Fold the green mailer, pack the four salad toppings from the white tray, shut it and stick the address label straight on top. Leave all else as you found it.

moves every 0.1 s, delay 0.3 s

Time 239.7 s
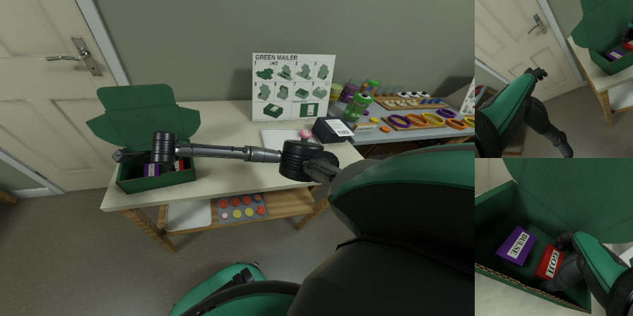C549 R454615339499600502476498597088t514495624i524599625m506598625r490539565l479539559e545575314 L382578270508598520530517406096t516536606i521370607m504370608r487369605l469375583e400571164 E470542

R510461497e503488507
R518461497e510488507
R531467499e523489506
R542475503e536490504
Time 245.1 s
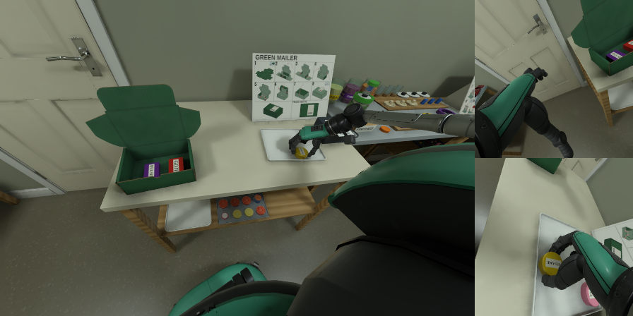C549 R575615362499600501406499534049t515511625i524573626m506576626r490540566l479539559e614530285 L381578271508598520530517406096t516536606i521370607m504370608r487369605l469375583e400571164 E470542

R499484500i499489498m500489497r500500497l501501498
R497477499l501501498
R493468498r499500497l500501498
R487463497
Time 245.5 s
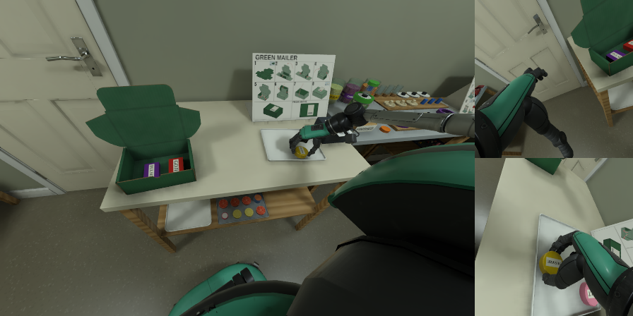C549 R576614362499600501406499534045t515514624i524574625m506575625r491540563l479540557e614529285 L381578271508598520530517406096t516536606i521370607m504370608r487369605l469375583e400571164 E470542

R478462494i499491498m500491498r500501497l500500498
R468465492500499500500
R458471490500498500500t502519497r500501498l500501498
R450479488500496501500
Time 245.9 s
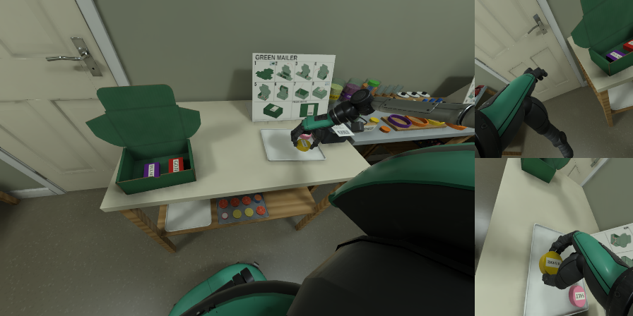C549 R572602362499600501406499534045t515514624i524573625m506575625r490540559l479541554e615525281 L381578271508598520530517406096t516536606i521370607m504370608r487369605l469375583e400571164 E470542

R442488486500495501500
R436495484500494500500r500501499l500500499
R433498483500494500500
R432498483500493501500
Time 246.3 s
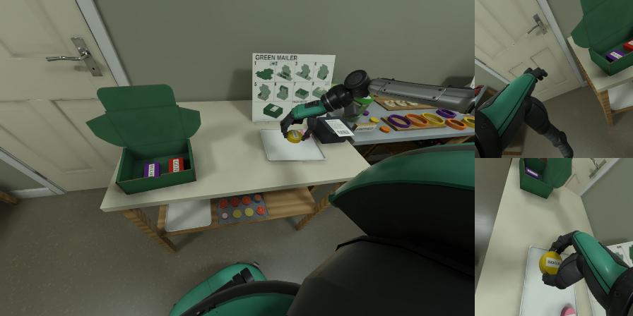C549 R556589358499600501405499531045t516514624i524573625m506575625r490541557l478542552e616523281 L381578271508598520530517406096t516536606i521370607m504370608r487369605l469375583e400571164 E470542

R433498483500493501500
R433499483500493501500
R433499483500494501500
R433498484501494501500e462532535
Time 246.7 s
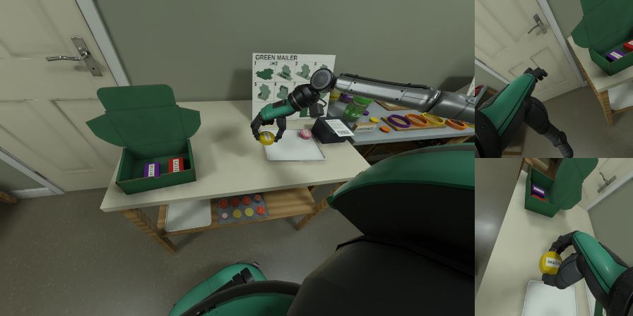C549 R528588351499600500402499521045t516514624i524573625m506575625r490542556l478542551e611531291 L381578271508598520530517406096t516536606i521370607m504370608r487369605l469375583e400571164 E470542

R435499484501495500500e457527533
R437499483500495500500
R439500483500496501500
R440500483501497501500
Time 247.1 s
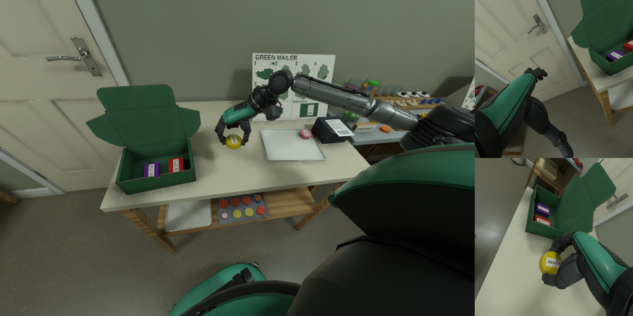C549 R500588345498600500401499512045t516514624i524573625m506575625r490542556l478542551e598545306 L381578271508598520530517406096t516536606i521370607m504370608r487369605l469375583e400571164 E470542

R441500483501497501500
R442500483500497501500
R444501484500497501500e448506511
R446504486500497500500e450503507
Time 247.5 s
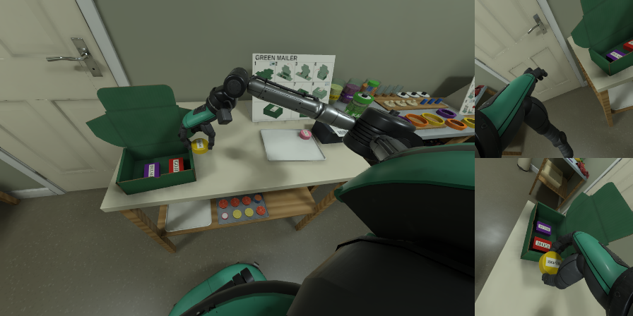C549 R474588338499600500400499506045t516514624i524573625m506575625r490542556l478542551e578555317 L381578271508598520530517406096t516536606i521370607m504370608r487369605l469375583e400571164 E470542

R451510490
R458517494501499501500
R468525499501499501500
R478531503
